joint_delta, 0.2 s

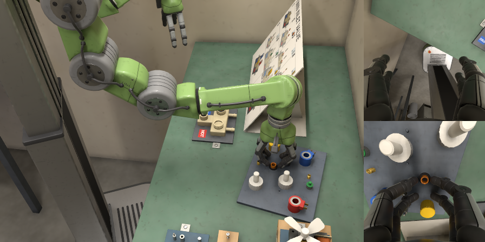R joints 15 0 38 57 141 117 -25, 505 -314 28, 0 0 -100, -87 50 0, 22, tips 18 -19 147, 18 19 147, -18 20 147, -18 -20 147. L joints 2 -56 85 85 115 154 -157, 349 206 190, 0 0 -100, 0 -100 0, 126, tips 18 74 147, 18 -74 147, -18 -74 147, -18 74 147. Torso joints 832. Base. Camera 136 -987 908, 12 72 -69, 96 -25 -9

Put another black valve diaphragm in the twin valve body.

R500500500500500500500491t500506500i500495500m500495500r500505500
